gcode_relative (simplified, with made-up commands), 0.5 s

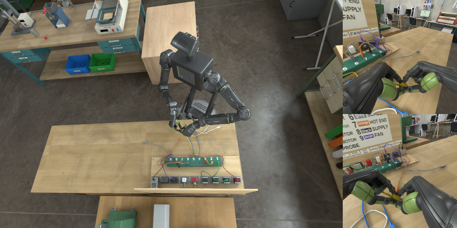R 418 143 70, 0 68 -73, 100 -6 -6, 0, tips 15 37 124, 17 58 126, 7 45 62, -10 43 56, -22 42 51. L 418 163 83, 0 -64 -77, -100 -5 4, 1, tips 15 -35 124, 16 -57 126, 7 -45 63, -10 -42 57, -22 -42 51. Base. Camera 772 593 1492, -27 -37 -89, -60 78 -15

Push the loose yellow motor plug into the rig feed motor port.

T1 G91 G1 X0.0 Y0.0 Z0.0 A0.0 B0.0 C0.0 S13.2
T1 M100 (thumb) -2.1 -17.7 3.1
T1 M100 (index) -2.0 15.4 3.0
T1 M100 (middle) 0.0 -1.0 4.1
T1 M100 (ring) 0.1 -3.2 4.0
T1 M100 (little) -0.4 -1.0 3.1
T2 G91 G1 X0.0 Y0.0 Z0.0 A0.0 B0.0 C0.0 S0.0
T2 M100 (ring) 0.2 -1.4 -1.2
